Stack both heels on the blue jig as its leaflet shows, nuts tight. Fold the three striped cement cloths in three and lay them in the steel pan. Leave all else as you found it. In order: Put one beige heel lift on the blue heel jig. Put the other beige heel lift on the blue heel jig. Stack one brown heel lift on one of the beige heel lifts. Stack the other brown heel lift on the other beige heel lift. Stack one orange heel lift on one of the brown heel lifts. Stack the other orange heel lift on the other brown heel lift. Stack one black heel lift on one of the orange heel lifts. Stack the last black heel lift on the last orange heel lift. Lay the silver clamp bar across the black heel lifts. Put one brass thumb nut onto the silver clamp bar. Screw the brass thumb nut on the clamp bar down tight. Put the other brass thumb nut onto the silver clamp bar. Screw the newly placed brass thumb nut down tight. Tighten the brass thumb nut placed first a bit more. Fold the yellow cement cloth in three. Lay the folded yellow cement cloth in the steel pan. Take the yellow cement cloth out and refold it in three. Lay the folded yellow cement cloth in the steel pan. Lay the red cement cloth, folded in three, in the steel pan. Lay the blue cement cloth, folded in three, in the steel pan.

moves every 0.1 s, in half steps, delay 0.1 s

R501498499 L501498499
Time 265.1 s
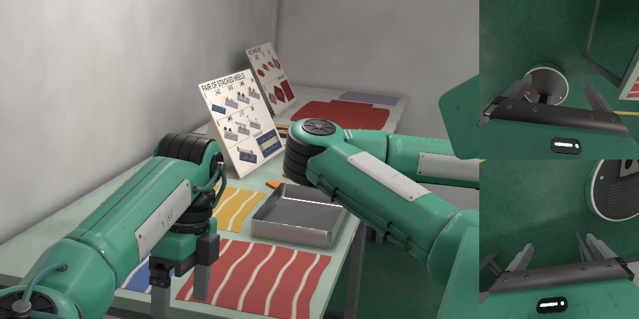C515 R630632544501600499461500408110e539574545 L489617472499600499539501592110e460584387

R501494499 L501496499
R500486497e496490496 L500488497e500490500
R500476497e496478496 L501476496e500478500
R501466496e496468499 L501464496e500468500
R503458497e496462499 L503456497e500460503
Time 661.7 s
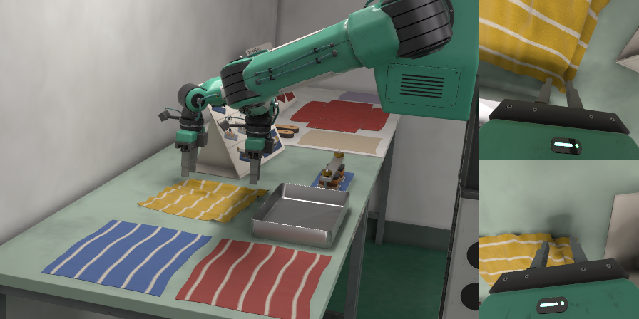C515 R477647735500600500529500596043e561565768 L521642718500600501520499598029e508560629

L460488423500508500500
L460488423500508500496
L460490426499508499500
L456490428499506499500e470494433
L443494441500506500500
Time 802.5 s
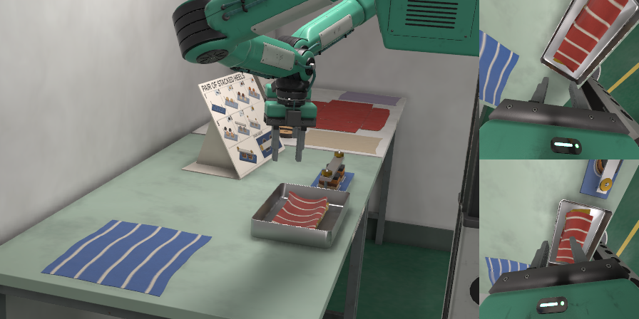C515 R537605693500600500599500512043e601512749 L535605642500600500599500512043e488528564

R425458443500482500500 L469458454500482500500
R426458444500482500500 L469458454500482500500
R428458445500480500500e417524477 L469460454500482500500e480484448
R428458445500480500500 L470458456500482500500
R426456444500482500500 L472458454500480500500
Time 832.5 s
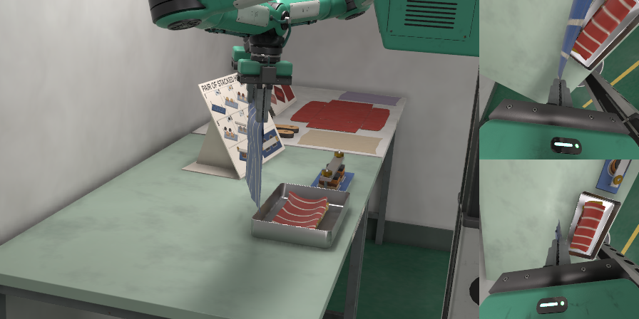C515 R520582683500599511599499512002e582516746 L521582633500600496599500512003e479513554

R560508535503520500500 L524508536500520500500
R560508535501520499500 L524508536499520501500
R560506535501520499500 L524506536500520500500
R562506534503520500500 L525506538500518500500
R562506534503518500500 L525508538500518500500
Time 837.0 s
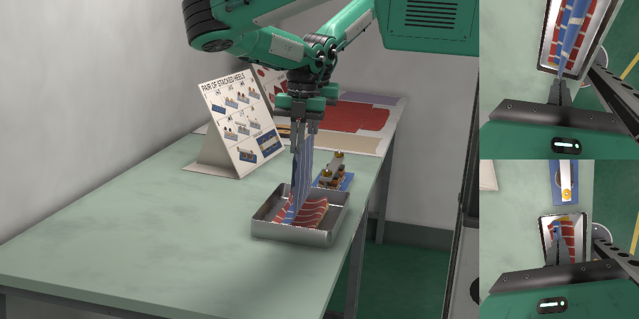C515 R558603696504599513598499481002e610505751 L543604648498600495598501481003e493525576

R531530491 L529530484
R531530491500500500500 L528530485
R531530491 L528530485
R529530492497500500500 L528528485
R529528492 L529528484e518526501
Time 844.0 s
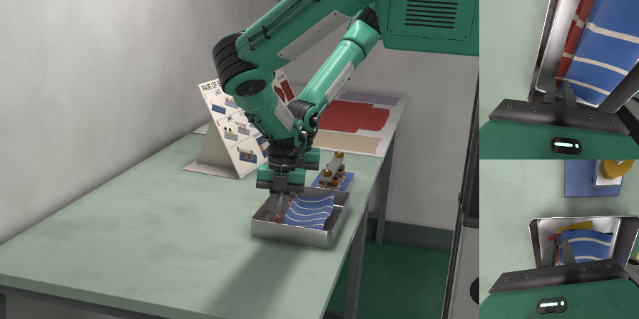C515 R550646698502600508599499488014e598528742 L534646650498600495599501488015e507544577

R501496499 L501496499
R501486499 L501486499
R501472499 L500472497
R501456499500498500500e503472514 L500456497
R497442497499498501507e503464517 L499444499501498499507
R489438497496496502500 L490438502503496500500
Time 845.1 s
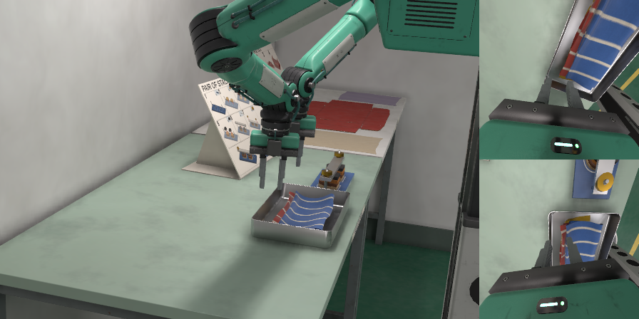C515 R544624699500600502600500494030e601515748 L528624652500600499600500494031e496533574

R493482499496498502500 L494482500503498500500
hold
hold
R501498499
hold
R507502490501502499505 L502494486500498500505
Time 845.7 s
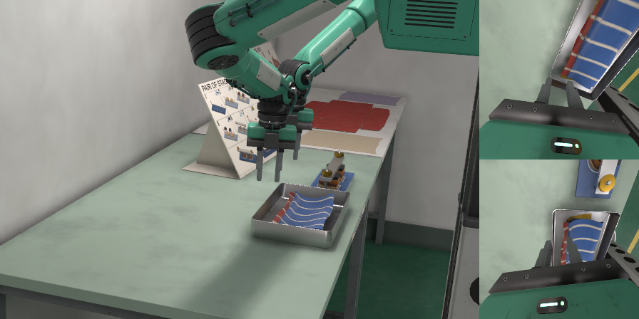C515 R542621699500600499600500495030e602513749 L527621652500600500600500495031e494531572

R516512474501506499500 L503488467500494500500
R524522457500510500507 L504482446500492500507
R530526448501512501500 L507478432500490500500
R532528445501512501507 L508474428500490500507
R534532444500512500500 L508474428500490500500
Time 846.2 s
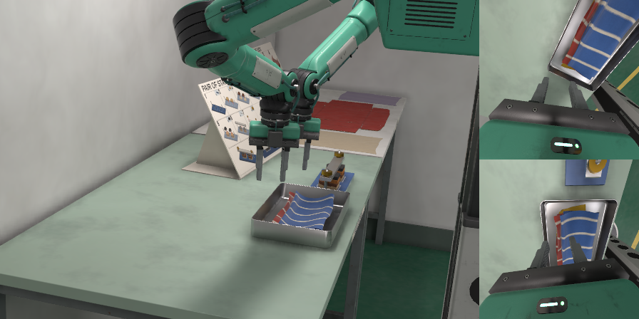C515 R548627689500600500599500487049e601520746 L528616639500600501600500502050e488529561

R534532444500514500508e491538483 L508474428499488499507e479494441
R534532444500514500500 L508476428499488499500e481496438
R530532451500512500503 L508476433500490500505
R524534463500508500500 L507480443499492501500
R514534477500504500500 L507484460499494501503
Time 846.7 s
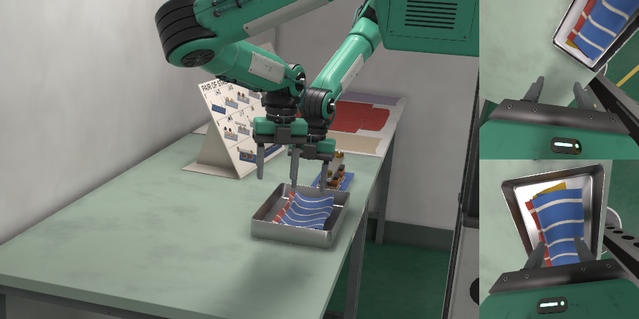C515 R556636676500600500597500476060e600530741 L529610621500600501599500512062e483527546

R507536490500502500500 L508488471499496499500
R503532497500502500504 L506490479499496499500
R501526499500500500500 L505490480500496500500
R499520499500500500509 L506488479500498500505
R499514499 L506488479500498500500
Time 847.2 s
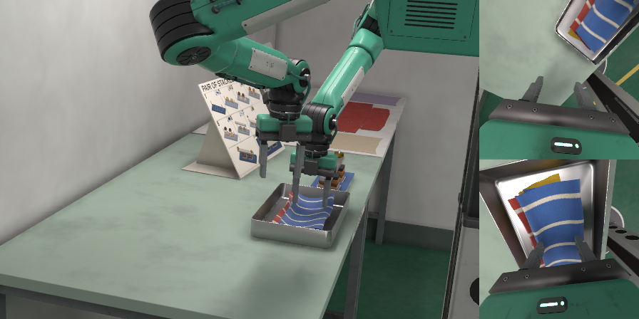C515 R557643675500600500597500475072e600535739 L531607616500600500599500516070e482526542

R499510499501500501509 L506490479500496500503
R499508499 L505490480500496500500
R499508499500500500510 L507490481500498500503
R500506500 L508490480500498500500
R500504500500500500506 L506490479500496500500
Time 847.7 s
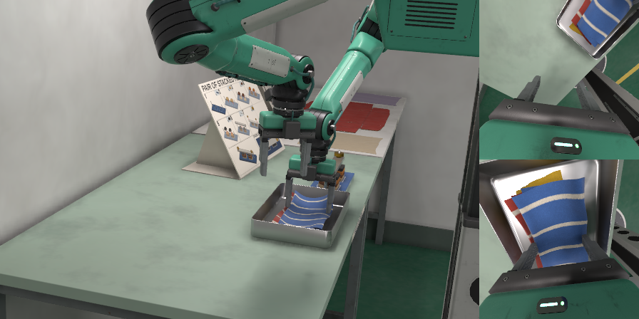C515 R556647675500600500597500474092e599537738 L532605611500600500598500518076e481525538

R499502499 L506490479500496500500
R499502499 L505490480500498500504
L505490483500498500500
L503494489
L503496494500498500500
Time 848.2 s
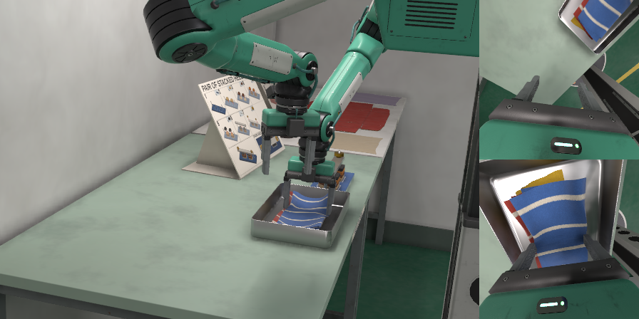C515 R556647675500600500597500474098e599537737 L533602606500600500598500521080e481524534

hold
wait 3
R501500499
R501502499e490500499
R503504497
hold
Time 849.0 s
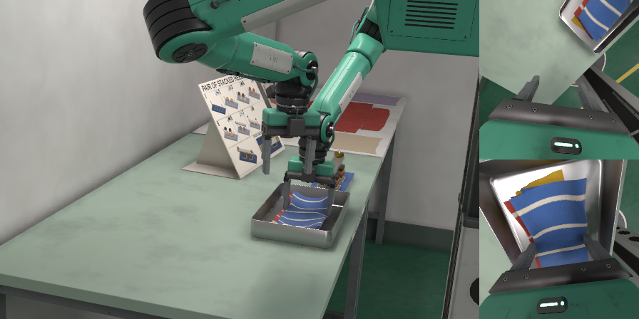C515 R556648675500600500597500474098e599537737 L533602606500600500598500522080e481524534

R501502499
hold
hold
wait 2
R501488499
R503472497
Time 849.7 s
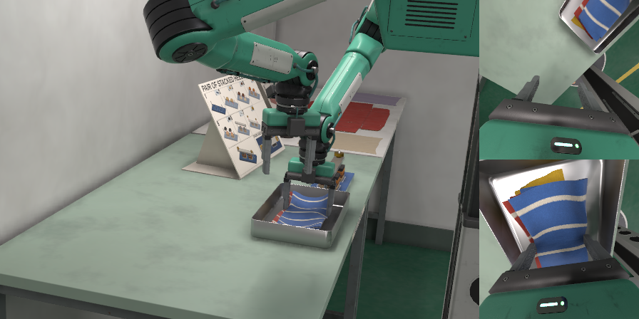C515 R556647675499600500597500474098e598537737 L533602606500600500598500522080e481524534

R500454497
R501442499
R499436504500496500500
R496434513500494500500e502456524
R494434521500490500500
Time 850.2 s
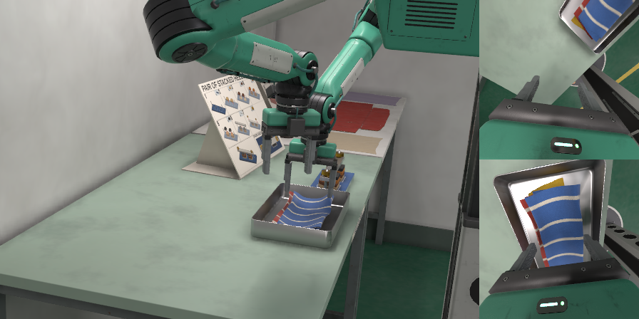C515 R555634677500600500597500476098e600531741 L533602606500600500598500522080e481524534

R491432530500488500500
R491434533500488500500
R490434534500488500500
R490432534500486500500
R491432533500486500500
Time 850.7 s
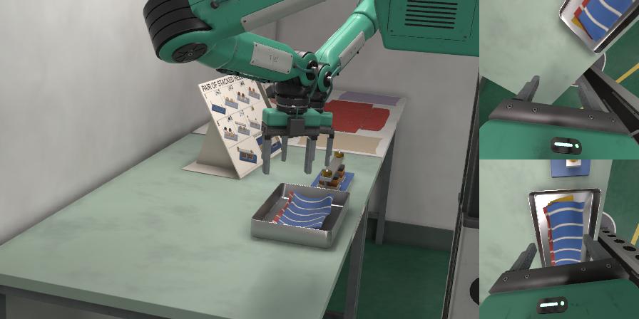C515 R552617686500600500599500487098e604517748 L533602606500600500598500522080e481524534

R490434531500488500500
R490436531501488499503
R491446527501490499500
R495462517500492500500
R500480508
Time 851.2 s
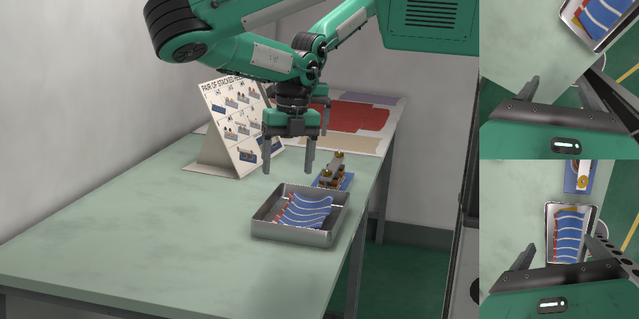C515 R549601695500600500600500499101e610502751 L533602606500600500598500522080e481524534

hold
hold
R500498497
hold
hold
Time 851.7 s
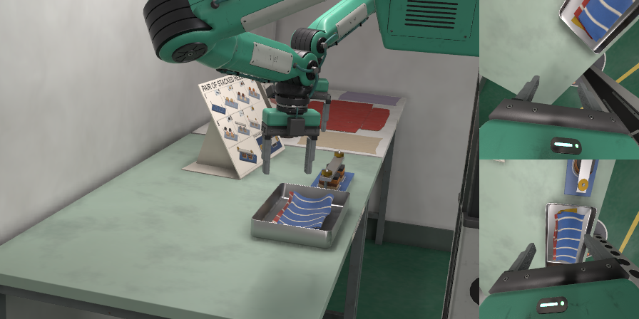C515 R549600695500600500600500499101e610501751 L533602606500600500598500522080e481524534

hold
hold
hold
hold
hold
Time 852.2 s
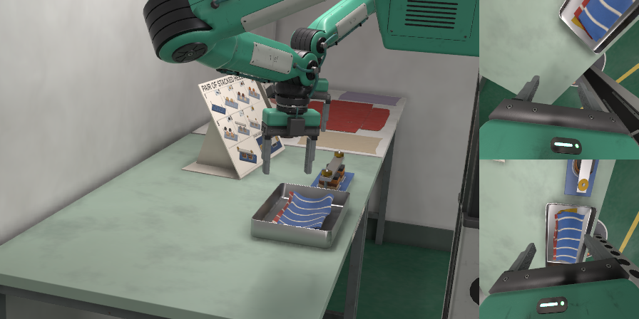C515 R549600695500600500600500499101e610501751 L533602606500600500598500522080e481524534

done
